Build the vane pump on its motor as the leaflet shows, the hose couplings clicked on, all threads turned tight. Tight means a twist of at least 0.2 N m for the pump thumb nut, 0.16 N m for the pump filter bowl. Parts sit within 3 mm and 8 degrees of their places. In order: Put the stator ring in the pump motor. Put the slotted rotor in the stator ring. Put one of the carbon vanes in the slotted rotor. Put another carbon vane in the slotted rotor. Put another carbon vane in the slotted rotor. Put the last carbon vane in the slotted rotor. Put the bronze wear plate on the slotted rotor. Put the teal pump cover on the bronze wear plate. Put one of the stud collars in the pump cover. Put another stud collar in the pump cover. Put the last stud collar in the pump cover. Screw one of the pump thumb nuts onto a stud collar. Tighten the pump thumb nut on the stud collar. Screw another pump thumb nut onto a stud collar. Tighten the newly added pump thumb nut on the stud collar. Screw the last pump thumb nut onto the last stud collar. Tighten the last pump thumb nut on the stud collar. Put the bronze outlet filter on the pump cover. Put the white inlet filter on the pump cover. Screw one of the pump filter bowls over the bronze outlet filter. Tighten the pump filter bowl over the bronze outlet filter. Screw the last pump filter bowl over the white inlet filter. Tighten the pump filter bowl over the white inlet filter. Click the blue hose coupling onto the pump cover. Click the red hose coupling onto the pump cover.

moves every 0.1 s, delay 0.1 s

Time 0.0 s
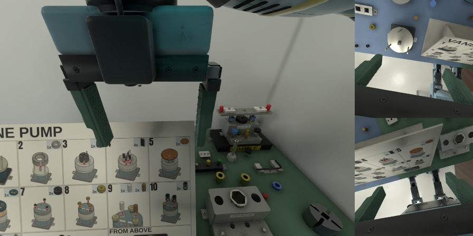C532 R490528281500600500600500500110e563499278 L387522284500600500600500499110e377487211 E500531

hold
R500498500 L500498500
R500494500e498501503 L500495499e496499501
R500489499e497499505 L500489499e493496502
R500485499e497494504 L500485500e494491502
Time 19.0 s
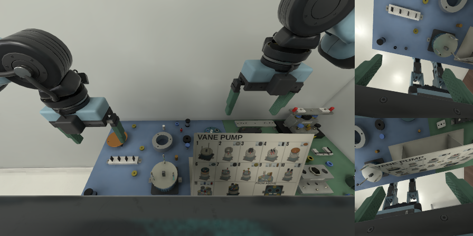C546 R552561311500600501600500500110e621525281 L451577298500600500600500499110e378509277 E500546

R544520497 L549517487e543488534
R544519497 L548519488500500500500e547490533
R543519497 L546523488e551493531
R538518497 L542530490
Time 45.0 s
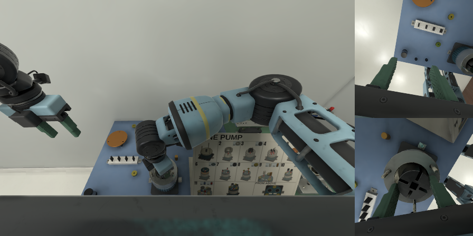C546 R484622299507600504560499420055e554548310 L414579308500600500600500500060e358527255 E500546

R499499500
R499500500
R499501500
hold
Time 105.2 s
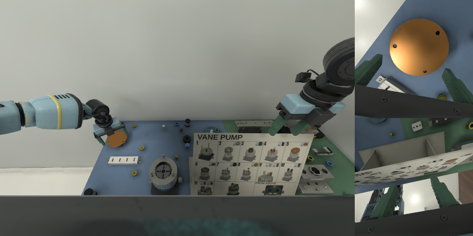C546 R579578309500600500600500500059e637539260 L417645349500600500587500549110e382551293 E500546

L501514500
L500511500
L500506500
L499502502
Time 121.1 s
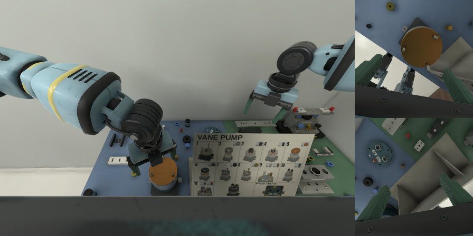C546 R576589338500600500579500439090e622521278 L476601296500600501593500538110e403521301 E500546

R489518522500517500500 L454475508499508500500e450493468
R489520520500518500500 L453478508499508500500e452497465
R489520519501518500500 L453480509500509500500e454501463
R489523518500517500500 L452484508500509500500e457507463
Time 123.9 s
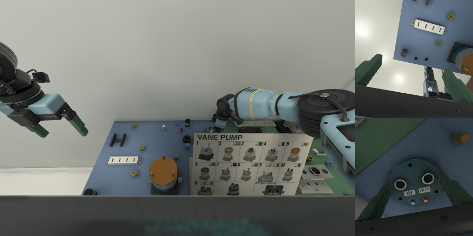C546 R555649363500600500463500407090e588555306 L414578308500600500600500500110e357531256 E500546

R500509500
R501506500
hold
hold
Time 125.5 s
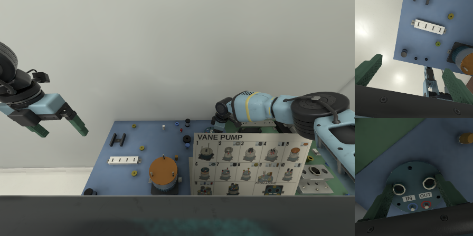C546 R555652363500600500463500407076e587557306 L414578308500600500600500500110e357531256 E500546

R497473501500495500500
R488466502500489501500
R479468500500484501500
R472470500500482500500e490482504
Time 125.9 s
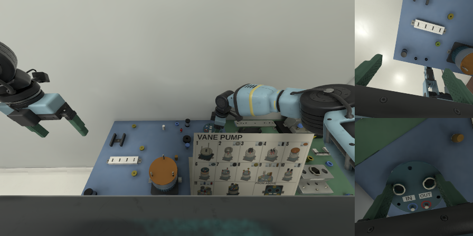C546 R550639364500600500478500402076e588550306 L414578308500600500600500500110e357531256 E500546

R469473499500481500500e486484505
R468477496500481500500e486487504
R468478495500482500500e486488504
R468479492500482500500e486489503
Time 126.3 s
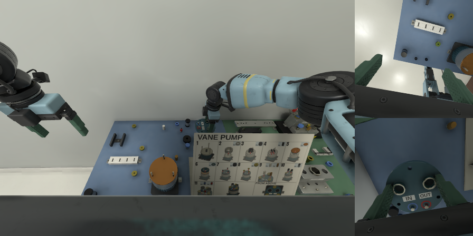C546 R539630363501600500503500400076e584545307 L414578308500600500600500500110e357531256 E500546

R467480491500482501500e486490503
R467480490500482501500e486489502
R468483487500482500500e486491502
R468482485500482500500e487490502
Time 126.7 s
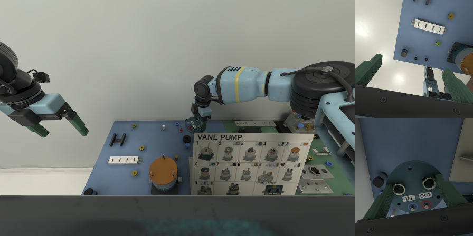C546 R522621358500600500534500406076e576539309 L414578308500600500600500500110e357531256 E500546

R469482484500482501500e487489501
R470483481499482501500
R471482480500482500500
R472485477500481500500
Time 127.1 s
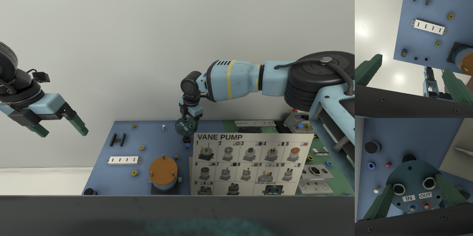C546 R511614351500600500556500417076e572535309 L414578309500600500600500500110e357531256 E500546

R473485476500481500500
R474485474499482501500
R476486472499482501500e490489499
R478487470500482500500
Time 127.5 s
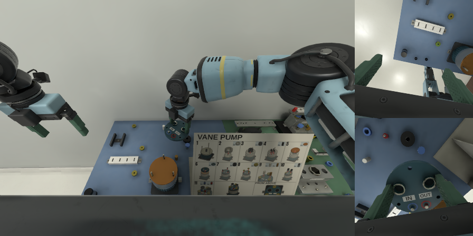C546 R497607338500600500579500439076e566530309 L414578308500600500600500500110e357531256 E500546

R480489469500482500500
R481490467500482500500
R483492466500482500500
R485494465499482500500e491493498
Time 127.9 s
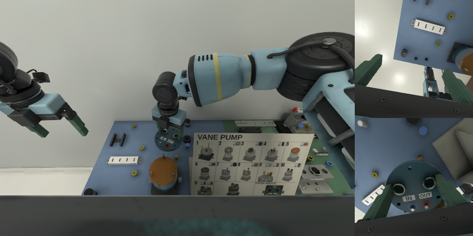C546 R489603324500600501593500463076e562527309 L414578308500600500600500500110e357531256 E500546

R487497463499482501500e491493498
R490502463500482501500
R492509466500482500500
R495517476499485500500
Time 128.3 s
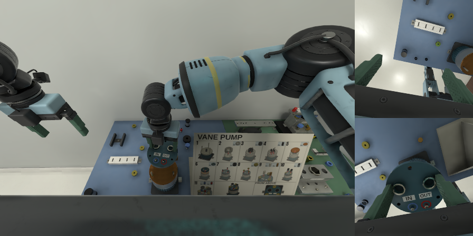C546 R484605309500600501600500491076e558526308 L414578309500600500600500500110e357531256 E500546

R498523487499490500500
R500516495500495500500
R500504498500498500500
hold
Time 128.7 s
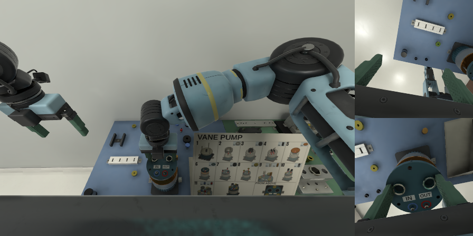C546 R484612305500600500600500500076e556530309 L414578308500600500600500500110e357531256 E500546

R500499500
hold
hold
hold
R500500500501500500500
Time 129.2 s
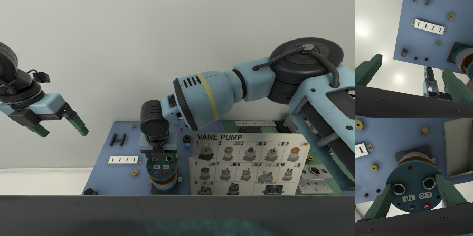C546 R484612305500600500600500500076e556530309 L414578309500600500600500500110e357531256 E500546

R500501500502499499500
R500503500
R500504500500500500500
R500505500
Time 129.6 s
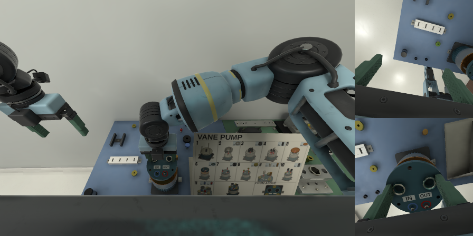C546 R484613305501600502600499501076e555530309 L414578309500600500600500500110e357531256 E500546

R501505500
R500505500
R500506500
R499505500
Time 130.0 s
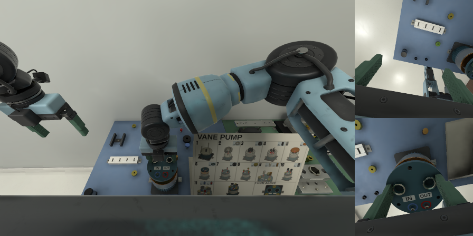C546 R484615305500600502600499501076e555532309 L414578309500600500600500500110e357531256 E500546

R500505500
R500505500
R500504500
R499504500e497500500
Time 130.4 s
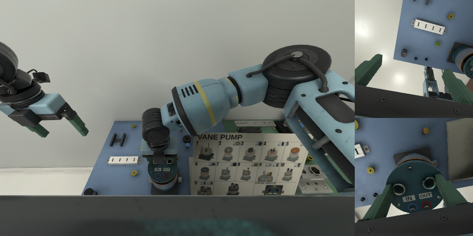C546 R484618305500600502600500501076e555533310 L414578309500600500600500500110e357531256 E500546

R499505500e497500500
R500505500
R500505500
R500505500
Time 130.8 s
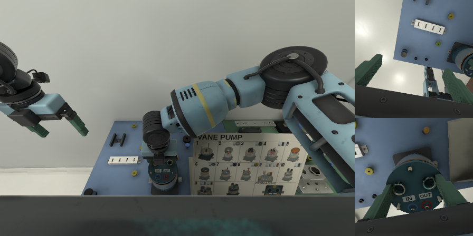C546 R484620305500600502600500501076e554534310 L414578308500600500600500500110e357531256 E500546

R499504500
R499502501
hold
hold
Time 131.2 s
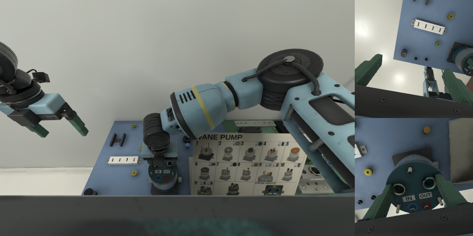C546 R484622305500600502600499502076e554535310 L414578308500600500600500500110e357531256 E500546

hold
R500499500500500500500
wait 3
R500500500500500500510
R499500500500500500508
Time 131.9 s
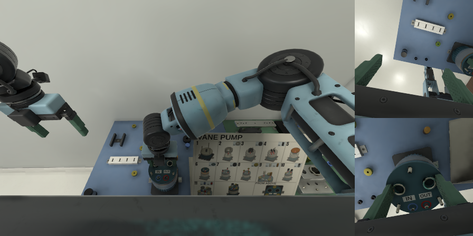C546 R484622305500600502600500502076e554535310 L414578308500600500600500500110e357531256 E500546

hold
hold
R501494500 L504504500500500500460
R502479500 L514514499500500500460
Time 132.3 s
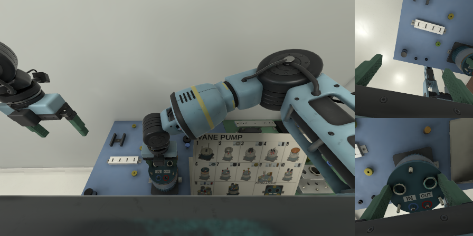C546 R484622305500600502600500502084e554535310 L414578308500600500600500500110e357531256 E500546

R507466499500501500500 L523524497500500500460
R520461494 L529533494500500500460
R533463491500500500492e537473493 L530538491500500500460
R543469490e545475491 L528540487500500500470
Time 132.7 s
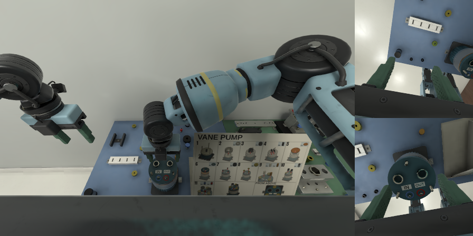C546 R490607303500600502600500501083e565524308 L425590306500600500600500500052e361532264 E500546

R548475491499500500500e549480488 L524541484
R550479493 L521543481500500500500
R551480495 L518542480
R552483496 L515543478e509513517
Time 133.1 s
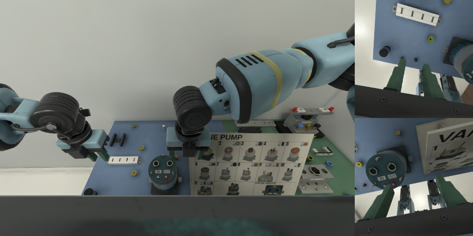C546 R511596299500600502600500501076e588517301 L435609299500600500600500500030e365537273 E500546

R553484499 L512543476
R553485501 L509543476
R553486502e552503464 L506544476500500501500
R553487505499500499500e548505461 L502545478e505534506
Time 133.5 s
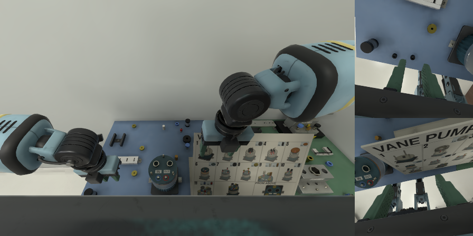C546 R534589299500600502600500501076e612518287 L439628288500600500600500500030e369546279 E500546

R553488507e544510460 L501544482e502536501
R553488509e540514460 L499541489
R553488512e534515460 L499531495
R553489514e528516463 L500515499
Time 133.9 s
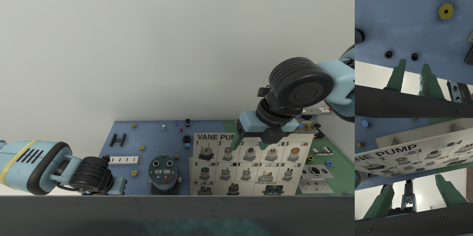C546 R554584301500600501600500501076e626521273 L440644282500600500600500500030e370557280 E500546

R550489516499501500500e521514468 L500503500
R543492516
R533493514
R517498508
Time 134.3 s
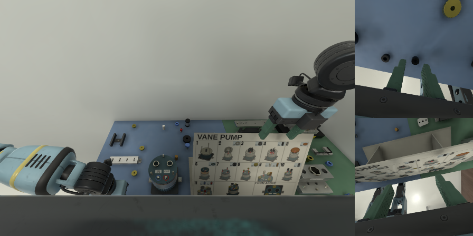C546 R577579308499600500600501500076e636529258 L440648282500600500600500500030e370559281 E500546

hold
hold
hold
L502505501
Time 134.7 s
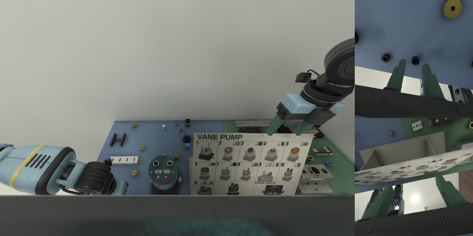C546 R579579309499600500600501500076e637529257 L440649282500600500600500500030e371559281 E500546

L503511502
L502513501
L500512500e501511498
L500509499e499512495
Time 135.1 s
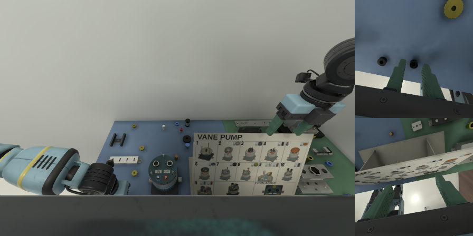C546 R579579309500600500600500500076e637529257 L441652282500600500600500500030e372561282 E500546

L500506500e498509495
R500499500
hold
hold
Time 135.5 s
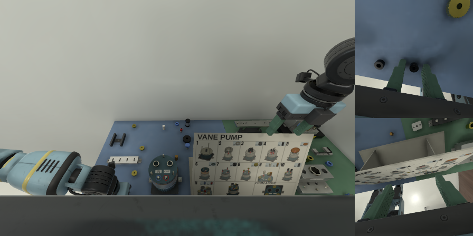C546 R579578309500600500600500500076e637529257 L441655282500600500600500500030e372565280 E500546

L500500500500500500470
hold
hold
hold
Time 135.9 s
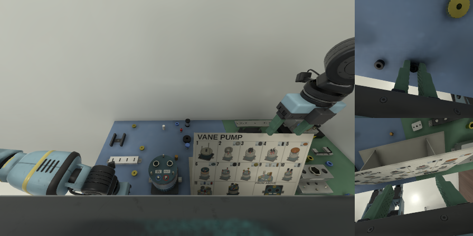C546 R579578309500600500600500500076e637529257 L441655282500600500600500500014e372565280 E500546

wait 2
L501484500
L503468502
L509459506
L515456510
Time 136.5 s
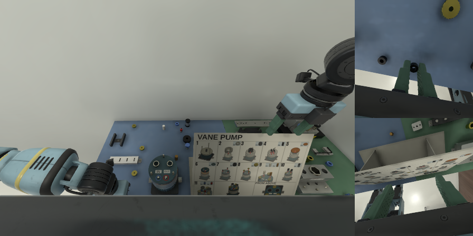C546 R579578309500600500600500500076e637529258 L442646283500600500600500500014e371559280 E500546

L522456515
L527459519e520477526
L530463521e524477527
L531465522e526480525
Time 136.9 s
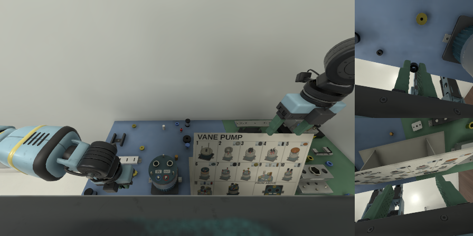C546 R579578309500600500600500500076e637529258 L450629288500600500600500500014e376552287 E500546

L533467523e528481524
L534469523500500499500e530482523
L536471525
L537476526
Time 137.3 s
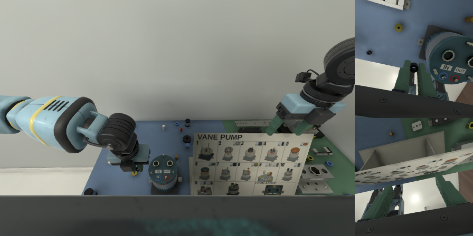C546 R579578309500600500600500500076e637529257 L466613299500600500600500500014e392542300 E500546

L538484527
L537496526
L525513518
L511526509
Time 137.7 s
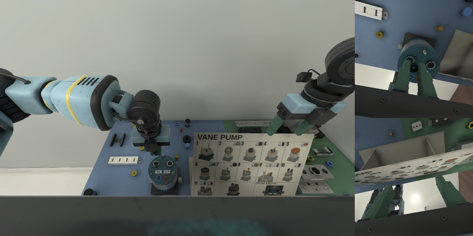C546 R579578309500600500600500500076e637529257 L482608310500600500600500500014e407542307 E500546

L503520503
L500507500
hold
hold
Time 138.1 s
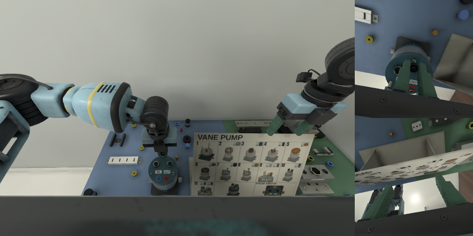C546 R579578309500600500600500500076e637529257 L484615311500600500600500500014e408545307 E500546

hold
L500501501
L500502501
L500504500
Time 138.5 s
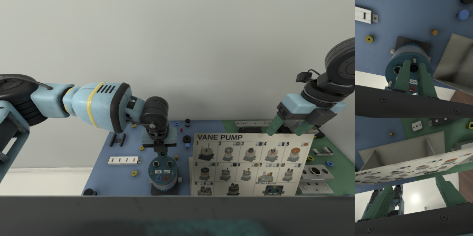C546 R579578309500600500600500500076e637529257 L484615311500600500600500500014e408545307 E500546

L500505500
L500505500
L500506500
L500506500
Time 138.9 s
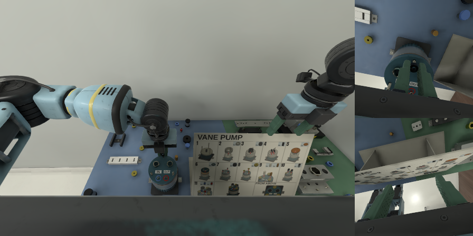C546 R579578309500600500600500500076e637529257 L484617311500600500600500500014e408546307 E500546

L500506500
L500506500
L499506500
L499506500
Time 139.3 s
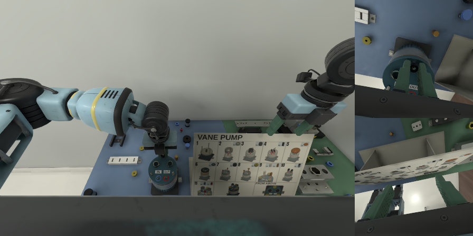C546 R579578309500600500600500500076e637529257 L484620311500600500600500500014e408548307 E500546

L499506500
L499506500
Le503498500
L499502500
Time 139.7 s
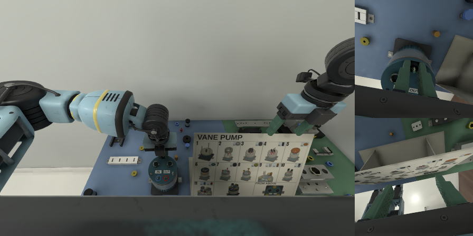C546 R579578309500600500600500500076e637529257 L484622312501600500600499500014e408549308 E500546

hold
hold
L499500500500500501510
L499500500500500501509
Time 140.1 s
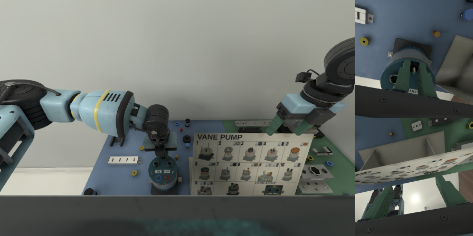C546 R579578309500600500600500500076e637529258 L484622312500600500600500500017e409548308 E500546

L500500500
hold
L501493500
L500478500
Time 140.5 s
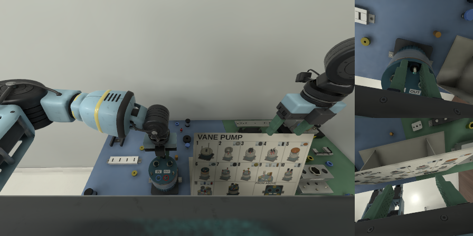C546 R579578309500600500600500500076e637529257 L484622312499600500600501500023e409548308 E500546

L492469499
L476472498
L462484495500500500507
L455499492
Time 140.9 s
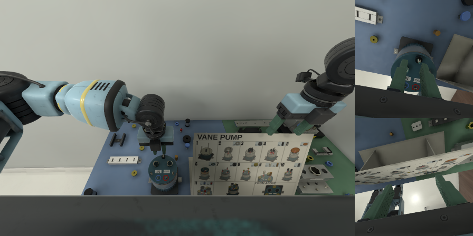C546 R579578309499600500600501500076e636529257 L477611311500600501600500500023e398542304 E500546

L453511488
L455518485e459507473
L457522482e462508471
L459524480e465510469
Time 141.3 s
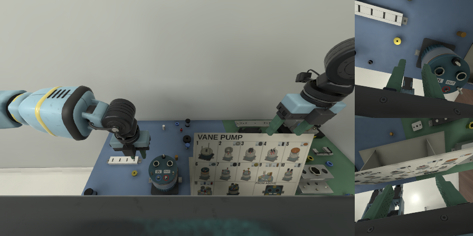C546 R579578309499600500600501500076e637529257 L457616306500600501600500500030e380545292 E500546

L461525477
L463525475
L465527473
L468528472
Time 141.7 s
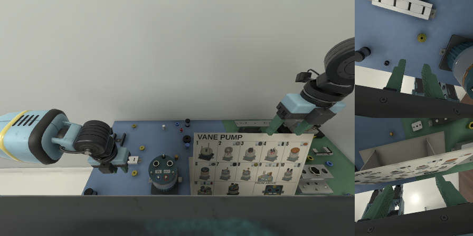C546 R579578309499600500600501500076e637529257 L440627296500600500600500500030e366550276 E500546

L471529470
L473530469
L478531473
L486532481
